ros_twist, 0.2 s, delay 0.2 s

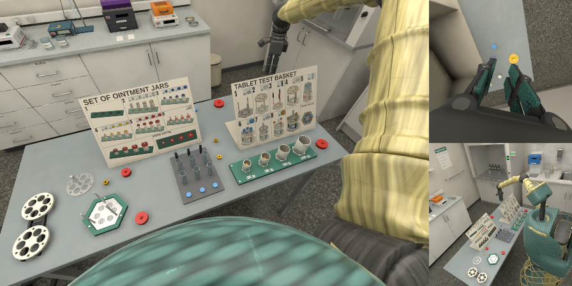R 864 -588 1083, -1 0 -100, 84 -54 -1, 28. Base. Head -20 51. Camera 122 -27 1602, 59 -21 -78, -34 -94 0

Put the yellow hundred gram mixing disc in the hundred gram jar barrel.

twist: {linear: {x: 0.082, y: -0.035, z: -0.203}, angular: {x: -0.01, y: 0.01, z: 0.08}}
gripper: {position: 0.028}
cmd_vel: {linear: {x: 0.000, y: 0.000}, angular: {z: 0.00}}
head: {pan: 0.00, tilt: 0.00}
